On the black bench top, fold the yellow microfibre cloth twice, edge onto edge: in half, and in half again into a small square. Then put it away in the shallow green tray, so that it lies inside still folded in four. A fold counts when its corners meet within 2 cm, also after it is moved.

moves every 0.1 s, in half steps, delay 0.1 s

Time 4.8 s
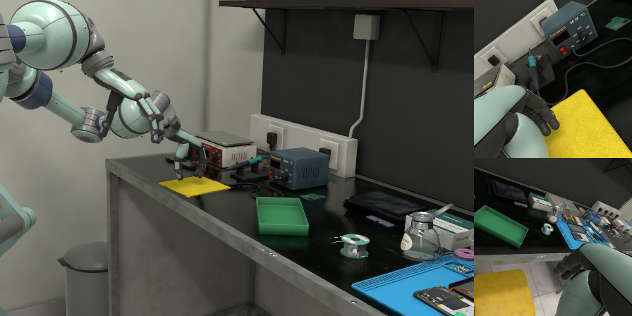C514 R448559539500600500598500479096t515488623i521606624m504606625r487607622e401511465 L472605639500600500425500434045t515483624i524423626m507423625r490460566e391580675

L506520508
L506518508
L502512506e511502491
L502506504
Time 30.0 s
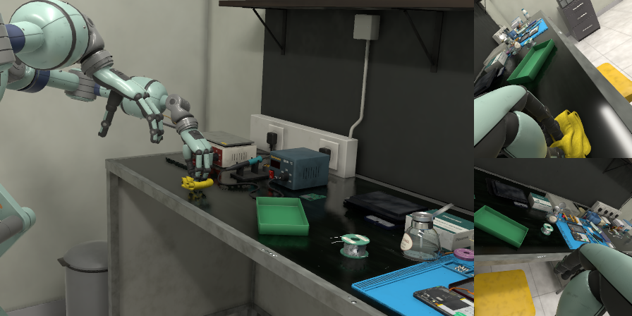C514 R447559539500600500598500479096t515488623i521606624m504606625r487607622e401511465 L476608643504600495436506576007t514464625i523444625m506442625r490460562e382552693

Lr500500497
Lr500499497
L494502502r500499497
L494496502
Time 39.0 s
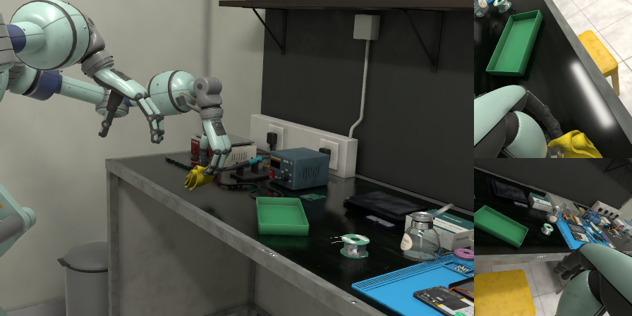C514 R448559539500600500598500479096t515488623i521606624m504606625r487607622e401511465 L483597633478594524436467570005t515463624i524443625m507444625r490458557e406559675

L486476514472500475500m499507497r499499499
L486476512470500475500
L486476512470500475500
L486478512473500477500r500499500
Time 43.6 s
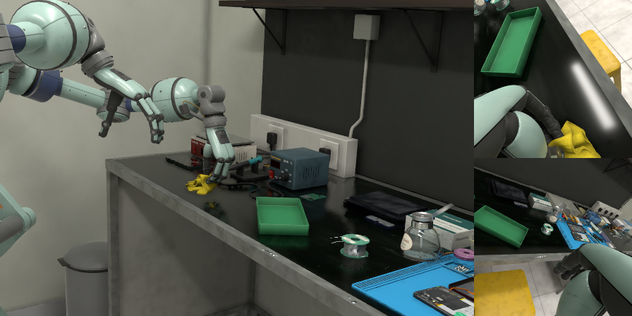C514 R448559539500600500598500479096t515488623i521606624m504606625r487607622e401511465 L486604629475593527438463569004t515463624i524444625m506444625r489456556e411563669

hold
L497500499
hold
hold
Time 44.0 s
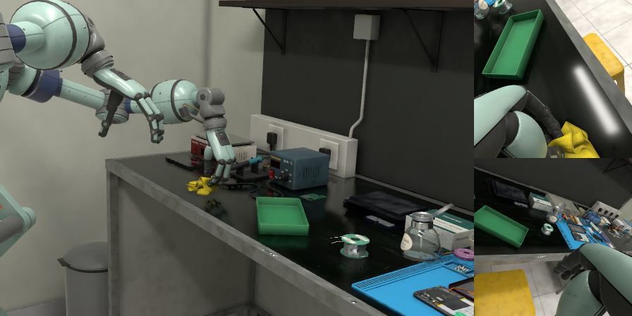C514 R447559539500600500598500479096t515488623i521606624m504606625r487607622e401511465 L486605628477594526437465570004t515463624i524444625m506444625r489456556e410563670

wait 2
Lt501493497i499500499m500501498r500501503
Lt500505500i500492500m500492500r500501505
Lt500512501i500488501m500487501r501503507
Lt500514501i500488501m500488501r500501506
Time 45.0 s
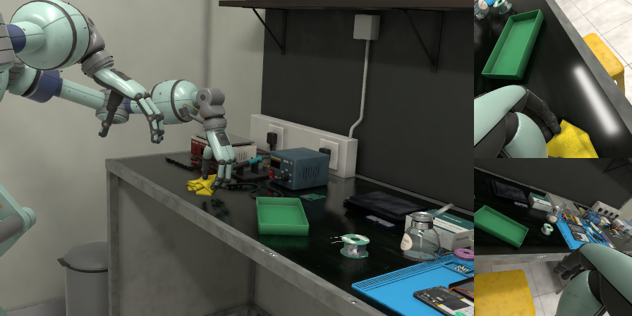C514 R448559539500600500598500479096t515488623i521606624m504606625r487607622e401511465 L486605628477594526437465570031t515476625i523431626m506430625r490460566e410563670

hold
L496496502
hold
L498496501
L499494498
L500490496499500498500
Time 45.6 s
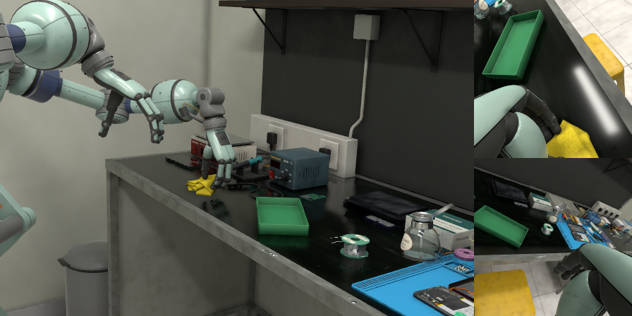C514 R447559539500600500598500479096t515488623i521606624m504606625r487607622e401511465 L487604629477594525437465570030t515476625i523431626m506430625r490460566e410563670

L500482496497500497500
L499474498493500494500
L492470508489500489500
L482472518486498486500
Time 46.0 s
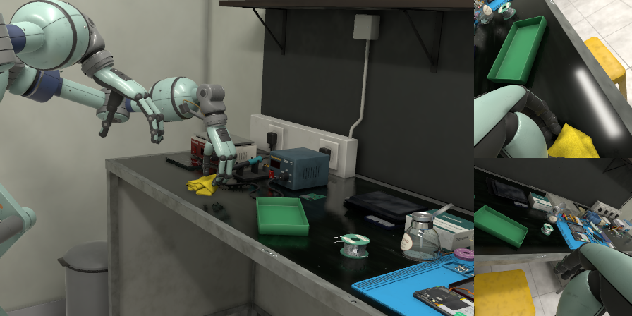C514 R448559539500600500598500479096t515488623i521606624m504606625r487607622e401511465 L487601628480595522436470571030t515476625i523431626m506430625r490460566e409562672

L473478529484498487500
L470486532484500487500
L474494526489500489500
L482498518493500494500e488496512
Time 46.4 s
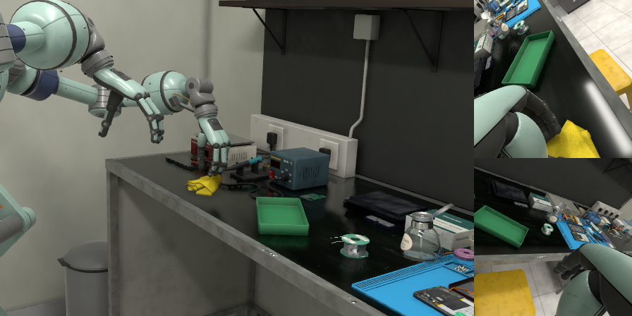C514 R447559539500600500598500479096t515488623i521606624m504606625r487607622e401511465 L483597633489599512434484573030t515476625i523431626m506430625r490460566e399560681

L489500511
L495498504
hold
hold
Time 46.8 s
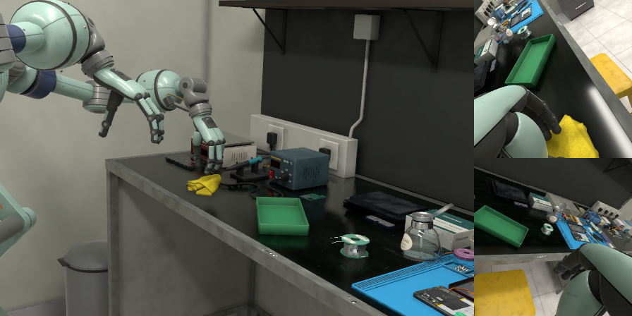C514 R448559539500600500598500479096t515488623i521606624m504606625r487607622e401511465 L481597634491599510434486573030t515476625i523431626m506430625r490460566e397559683

L494502502497500497500t500498500i500503500m500502500
L496506506492500492500t500495499i500503499m500503499
L494514511486500488500t501483496i499508498m500508497r500499498
L494520516482498484500t500498500i500501500m500501500r500499500
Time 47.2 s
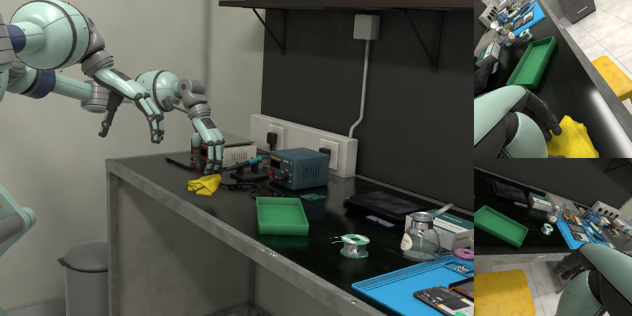C514 R448559539500600500598500479096t515488623i521606624m504606625r487607622e401511465 L481598635495600505433493574020t515469623i523435625m506434624r490460566e394559685

L492526516480498482500t501491498i500505499m500504499r500500499
L493526514482500484500t499508502i501497501m500498502r500500501
L493526509489500489500
L496524506493500494500r500500501
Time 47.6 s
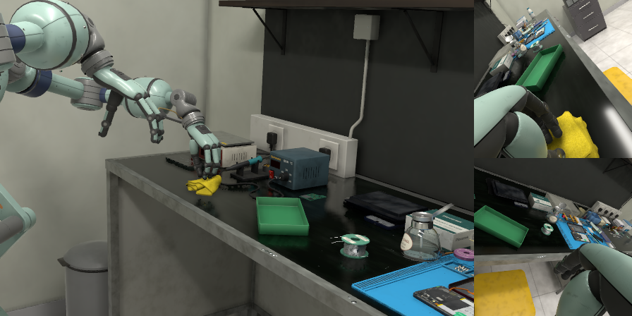C514 R447559539500600500598500479096t515488623i521606624m504606625r487607622e401511465 L481604637506600494433509574020t515470624i524435625m506435625r490459566e386558690

L497522503m500499500
L494520502
L494514502m500499500
L494512502
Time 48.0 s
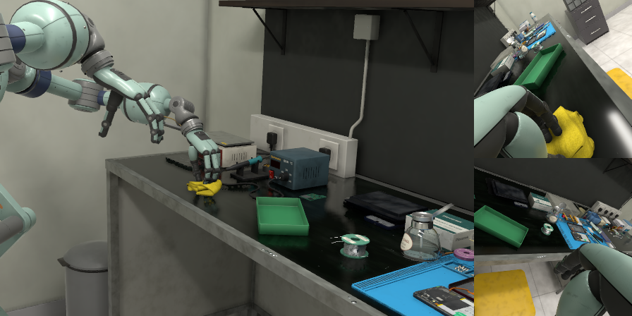C514 R447559539500600500598500479096t515488623i521606624m504606625r487607622e401511465 L481607637507599492433511574023t515473624i524434625m506434625r490459566e385560690

hold
L494510502
Lm500498501
hold
Lt500498500i500501500m500499501
Lt500494500i500504500m500503501
hold
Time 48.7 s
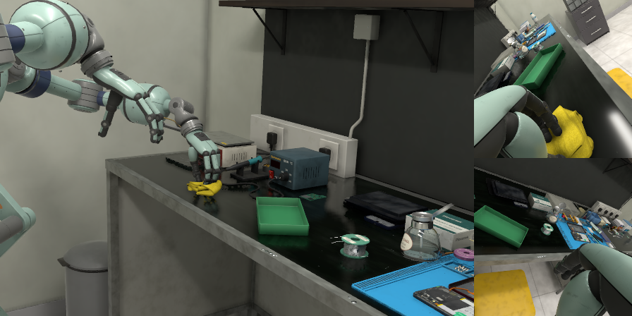C514 R447559539500600500598500479096t515488623i521606624m504606625r487607622e401511465 L481607637508599492433511574022t515472624i524435625m506434624r490459566e385560690

Lt500495500i500504500m500503501
Lt500495500i500505500m500504501
Lt500495500i500505500
Lt500494500i500505500m500504501
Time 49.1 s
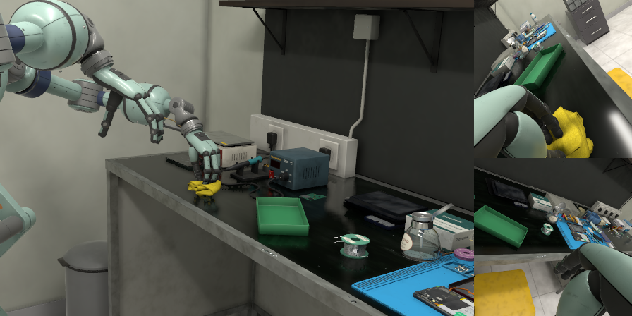C514 R447559539500600500598500479096t515488623i521606624m504606625r487607622e401511465 L481607637508599492433511574013t514466625i524439626m506439625r490459566e385560689

Lt501493499i500506499m500505500
Lt501492499i500506499m500499500
Lt501492499i500506500
Lt501497499
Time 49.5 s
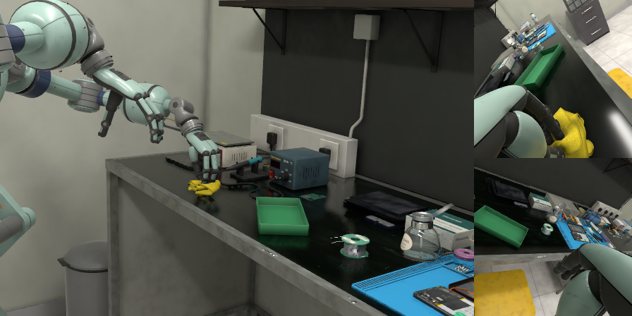C514 R447559539500600500598500479096t515488623i521606624m504606625r487607622e401511465 L481607637508599492433511574007t514464626i524443626m507440625r490459566e385560689

Lt501491497i499504498m500504500
L494510502t501485495i498506497m499507499r500500497
Lt502480493i498508496m499509497
Lr500500497
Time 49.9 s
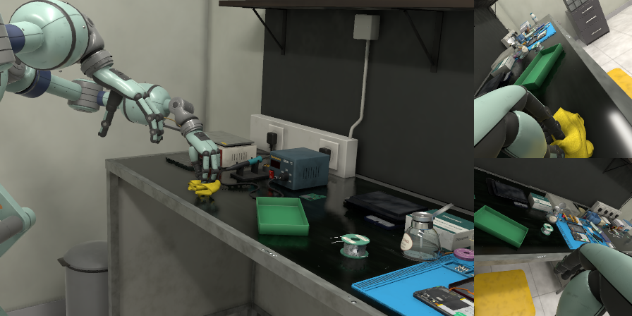C514 R447559539500600500598500479096t515488623i521606624m504606625r487607622e401511465 L481607637508599492433511574005t514462625i524444626m506441625r490459564e385560689

Lr500500497
Lm500507498
Lr500500497
Lr500499497
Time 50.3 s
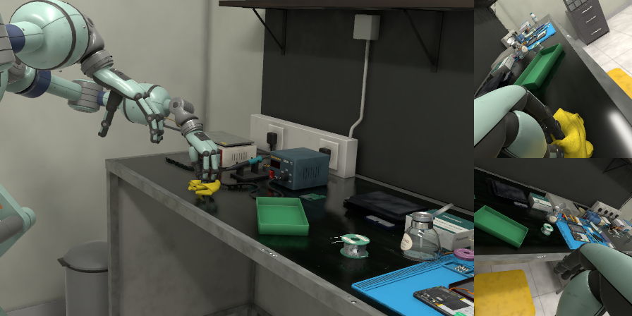C514 R447559539500600500598500479096t515488623i521606624m504606625r487607622e401511465 L481607637508599492433511574004t514462625i524444626m507442625r490459561e385560689

L494504502
L496496502r500499497
L498482501
L499468498r500499498
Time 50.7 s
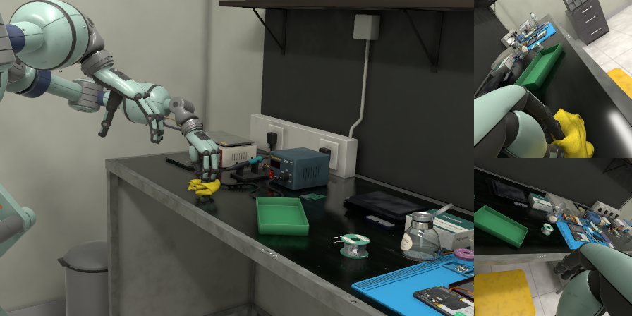C514 R447559539500600500598500479096t515488623i521606624m504606625r487607622e401511465 L481606637507599492433511574004t514462625i525444626m507442625r490458557e386559689

L501458497
L500458496r500499499
L499468498
L498478501
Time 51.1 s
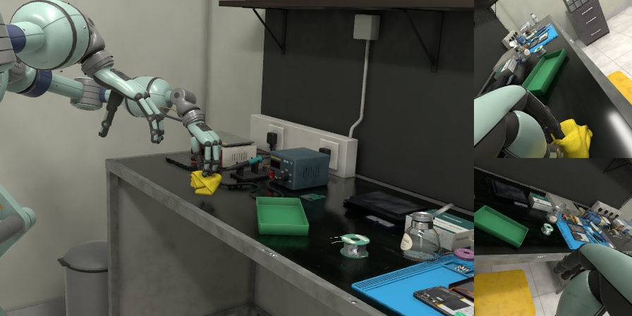C514 R447559539500600500598500479096t515488623i521606624m504606625r487607622e401511465 L482599636507599492433510574004t514462625i525444626m507442625r490457556e387558689

L498488501
hold
hold
hold
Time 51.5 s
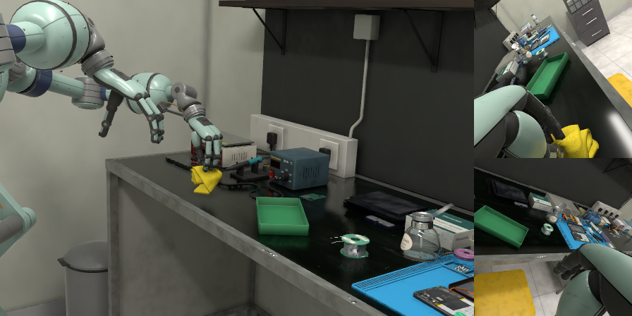C514 R448559539500600500598500479096t515488623i521606624m504606625r487607622e401511465 L483597635507599492433510574004t514462625i525444626m507442625r490457555e387557689

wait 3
L500490500499500498500
L503480497
L509464490496498495500
L515452485493498494500
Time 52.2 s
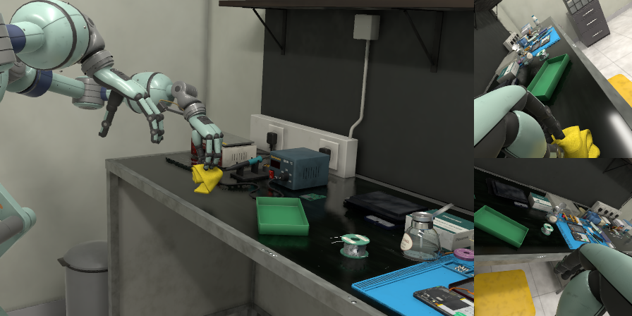C514 R447559539500600500598500479096t515488623i521606624m504606625r487607622e401511465 L483594635508599492433511574004t514462625i525444626m507442625r490457555e388557689

L518442482493500494500
L520436481493500494500
L518438482493500494500
L517444484496500495500
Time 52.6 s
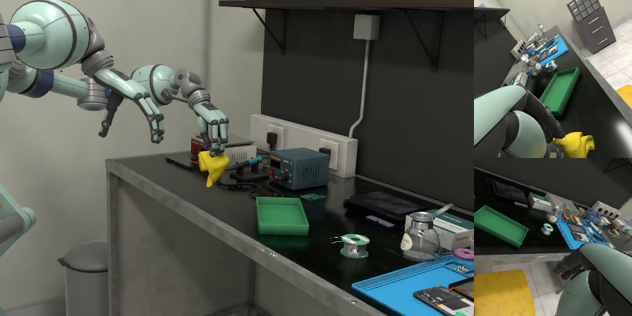C514 R448559539500600500598500479096t515488623i521606624m504606625r487607622e401511465 L488582630512598487434518573004t514461625i525444626m507442625r490457555e394558686

L512458488497500497500
L506474493497500497500
L501488497
hold
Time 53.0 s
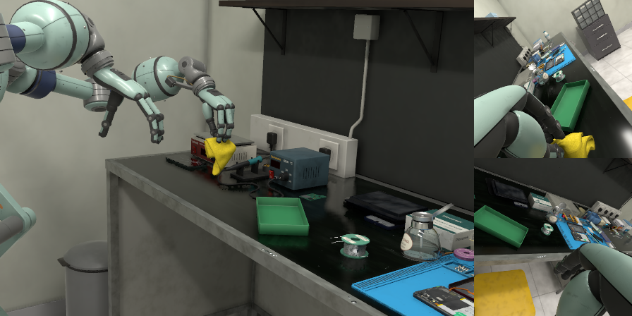C514 R448559539500600500598500479096t515488623i521606624m504606625r487607622e401511465 L491575628514598485434521572004t515461625i525444626m507442625r490457555e397557684

hold
hold
hold
hold
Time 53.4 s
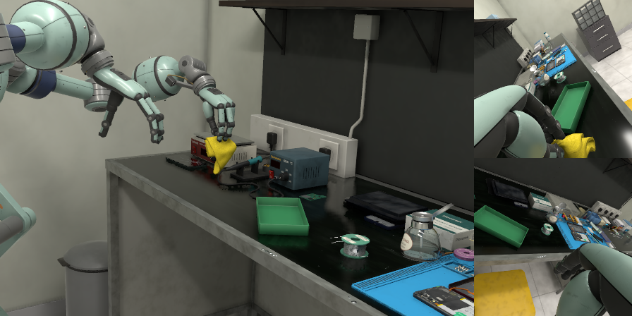C514 R447559539500600500598500479096t515488623i521606624m504606625r487607622e401511465 L491574628514598484434521572004t515461625i525444626m507442625r490457555e397557684

hold
L492502506503500503500
L487508510509500507500
L482516514516500513500
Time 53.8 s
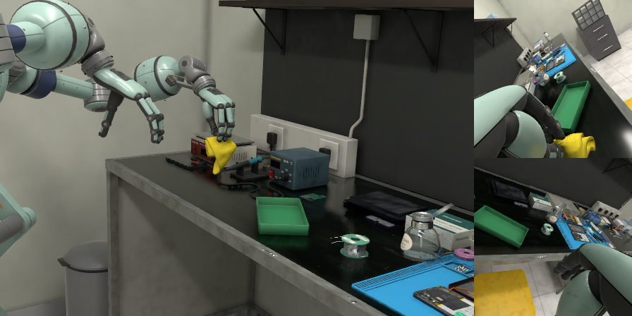C514 R447559539500600500598500479096t515488623i521606624m504606625r487607622e401511465 L491575628512598486434519573004t515461625i525444626m507442625r490457555e397557684

L478522520521500519500
L473526524525500524500
L471528525528500525500
L471528525530500525500
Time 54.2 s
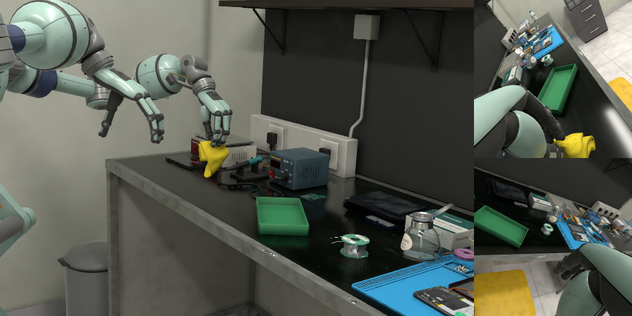C514 R448559539500600500598500479096t515488623i521606624m504606625r487607622e401511465 L486580633498600502433497574003t514461625i525444625m507442625r490457555e400555682

L471528525530500525500
L471530525528500525500
L474532521527500523500
L479534517524500521500
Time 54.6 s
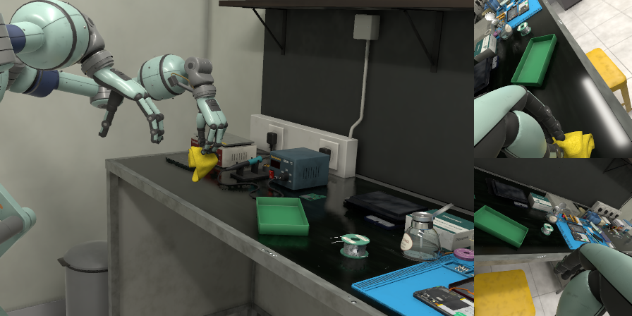C514 R447559539500600500598500479096t515488623i521606624m504606625r487607622e401511465 L480587639480595522436470571003t514461625i524444625m507443625r490457555e404554680

L486536512520500516500
L494538502514500512500
L501538493
L512534482
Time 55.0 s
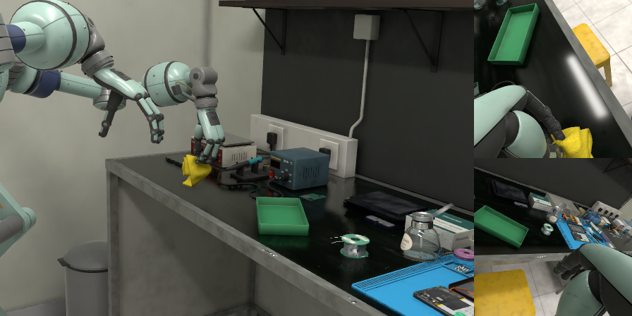C514 R447559539500600500598500479096t515488623i521606624m504606625r487607622e401511465 L478594641469589534440454566002t514461625i524445625m507443625r490457555e407557676

L518530475497500499500
L525524470493500494500
L527520467490500491500
L527516465488500488500
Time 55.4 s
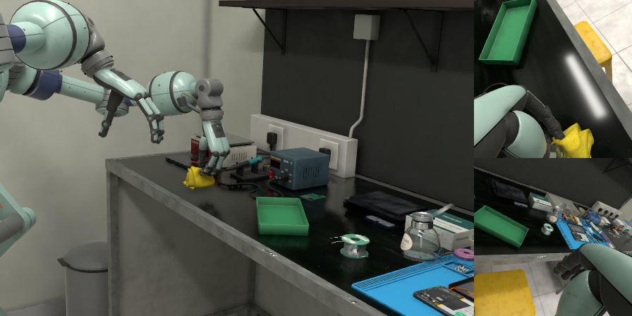C514 R448559539500600500598500479096t515488623i521606624m504606625r487607622e401511465 L483601635471590531439457567002t514461625i524445625m507443625r490457555e410560672

L527514467488500488500
L525514470486500488500
L520512475486500488500
L512508482489500489500
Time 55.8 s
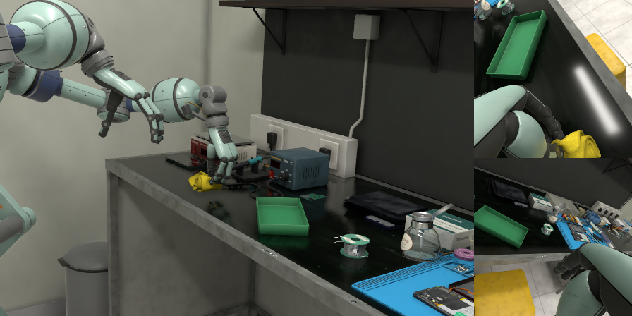C514 R447559539500600500598500479096t515488623i521606624m504606625r487607622e401511465 L489604628478595523436468570002t514461625i524444625m507443625r490457555e411563669

L506504489
L502502495497500497500
hold
hold
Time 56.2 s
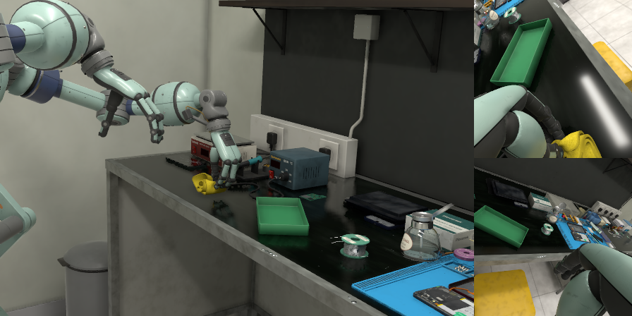C514 R447559539500600500598500479096t515488623i521606624m504606625r487607622e401511465 L491605626482597519435474572002t514461625i524444625m507443625r490457555e411564668

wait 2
Lt502484494i498507497m499505497
L496498502t502493497i499501499m499500499r500501503
Lt501507499i499492500m500493500r500501506
Lt501515500i499488500m500489500r500502509
Lt501516500i499488500m500489500r500502507
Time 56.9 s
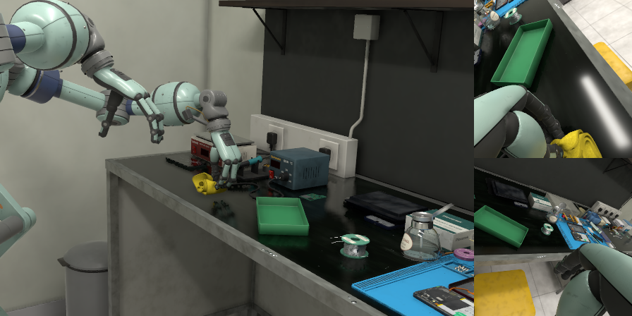C514 R447559539500600500598500479096t515488623i521606624m504606625r487607622e401511465 L491605626482597519435474572009t515463624i524439625m506438625r490458560e410564669

Lt501514500i500493500m500494500r500501505
Lt500506500
Lt500501500
Lt500498500i500501500
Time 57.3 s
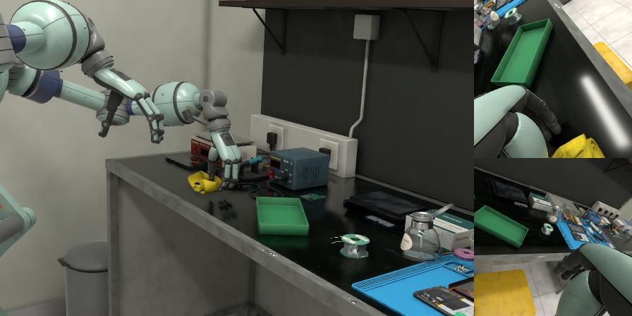C514 R447559539500600500598500479096t515488623i521606624m504606625r487607622e401511465 L491605626482597519435474572033t515478624i524430625m506430625r490460566e410564669

hold
L496496500
hold
L498494501
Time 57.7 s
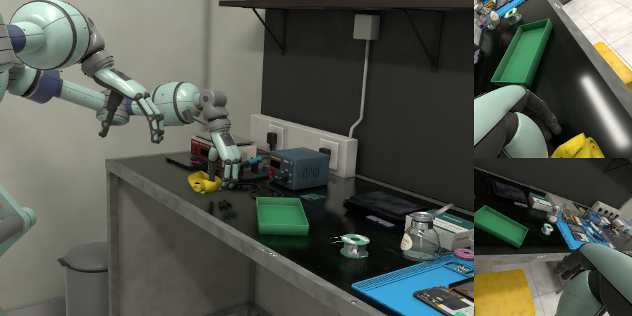C514 R447559539500600500598500479096t515488623i521606624m504606625r487607622e401511465 L491605626482597519435474572031t515476624i523431625m506430625r490460566e410564669

L499494498
L500490496
L500482496499500498500
L498472501496500495500
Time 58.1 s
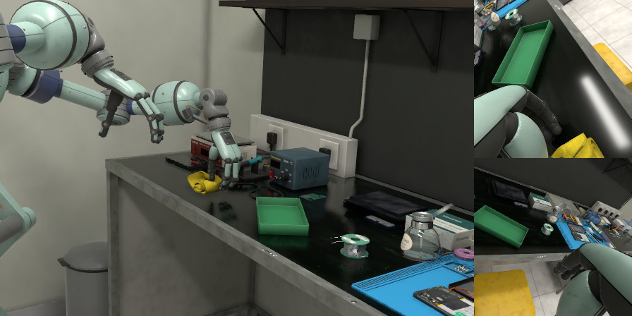C514 R448559539500600500598500479096t515488623i521606624m504606625r487607622e401511465 L492604625482597519435474572031t515476624i523431625m506430625r490460566e411564668

L490466508492498492500e500488506
L482466518490498491500e490490517
R496498502 L472472531490500491500
L465482536490500491500
